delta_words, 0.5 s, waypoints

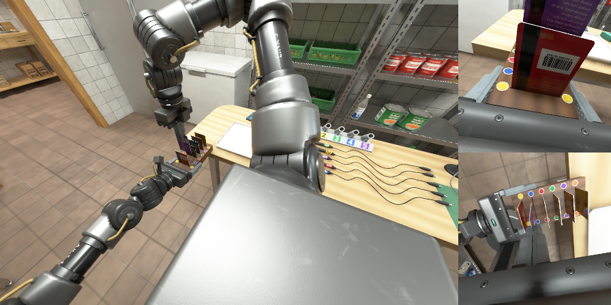R -167 342 416, 0 100 0, 44 0 90, 0. L -166 483 419, 42 25 87, 90 0 -44, 88. Camera 500, 0 71 70, 100 0 0

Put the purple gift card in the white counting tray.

R right 52 up 25 away 35 tipnear 9 tipleft 4 L right 0 tipaway 0 close 10
